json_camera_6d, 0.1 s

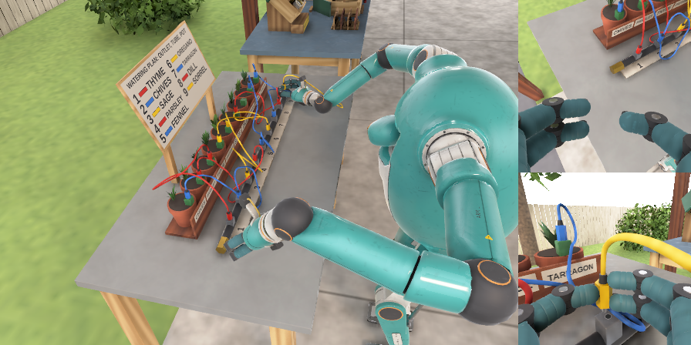R 104 -376 1739, -63 -46 62, 77 -47 44, 7, tips 0 -13 129, 12 11 131, -12 11 131. L -28 145 887, -36 29 89, 76 -47 46, 26, tips 0 22 130, 12 -21 131, -12 -21 131. Base. Camera 933, -8 -76 -65
{"right": {"position": [0.104, -0.376, 1.739], "rotation": [-0.091, -0.757, -0.646, 0.769, -0.466, 0.438], "gripper": 0.007, "thumb": [0.000, -0.013, 0.129], "index": [0.012, 0.011, 0.131], "middle": [-0.012, 0.011, 0.131]}, "left": {"position": [-0.028, 0.145, 0.887], "rotation": [-0.546, -0.837, 0.049, 0.757, -0.467, 0.456], "gripper": 0.026, "thumb": [0.000, 0.022, 0.130], "index": [0.012, -0.021, 0.131], "middle": [-0.012, -0.021, 0.131]}, "base": [0.000, 0.000, 0.000]}

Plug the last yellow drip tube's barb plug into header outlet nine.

{"right": {"position": [0.102, -0.378, 1.741], "rotation": [-0.092, -0.758, -0.646, 0.770, -0.465, 0.436], "gripper": 0.000, "thumb": [0.000, 0.004, 0.117], "index": [0.012, -0.006, 0.121], "middle": [-0.012, -0.005, 0.121]}, "left": {"position": [-0.028, 0.145, 0.887], "rotation": [-0.546, -0.837, 0.049, 0.757, -0.467, 0.456], "gripper": 0.026, "thumb": [0.000, 0.023, 0.129], "index": [0.012, -0.021, 0.131], "middle": [-0.012, -0.021, 0.131]}, "base": [0.000, 0.000, 0.000]}
